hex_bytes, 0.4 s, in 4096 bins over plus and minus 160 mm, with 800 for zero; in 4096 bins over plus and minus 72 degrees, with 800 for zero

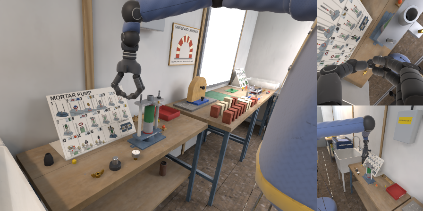R -124 250 802, -1 100 0, 98 1 -18, 11, tips 0 -18 158, 15 15 160, -15 16 161. Base. Camera 528, 3 33 94, 100 -9 0

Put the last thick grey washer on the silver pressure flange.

AB1A4464E80A7FE844FFF800800800800800800800800800800800800
